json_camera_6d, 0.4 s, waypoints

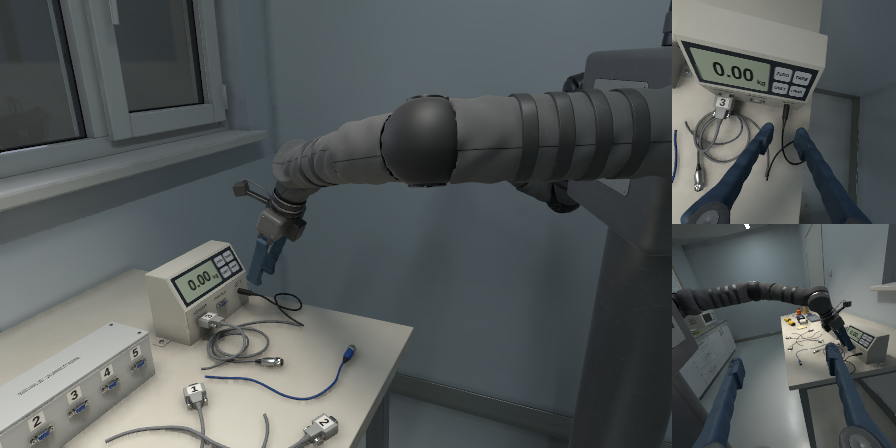R 220 -146 1013, -44 40 -80, -89 -9 44, 124. L -151 96 924, -36 78 52, 42 -37 83, 32. Camera 1290, -3 -94 -33
{"right": {"position": [0.220, -0.146, 1.013], "rotation": [-0.101, -0.912, -0.398, -0.891, -0.094, 0.443], "gripper": 0.124}, "left": {"position": [-0.151, 0.096, 0.924], "rotation": [-0.836, -0.515, 0.191, 0.415, -0.365, 0.833], "gripper": 0.032}}

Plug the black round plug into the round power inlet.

{"right": {"position": [0.220, -0.146, 1.013], "rotation": [-0.101, -0.912, -0.398, -0.891, -0.095, 0.443], "gripper": 0.124}, "left": {"position": [-0.123, 0.083, 0.909], "rotation": [-0.800, -0.573, 0.176, 0.410, -0.309, 0.858], "gripper": 0.032}}
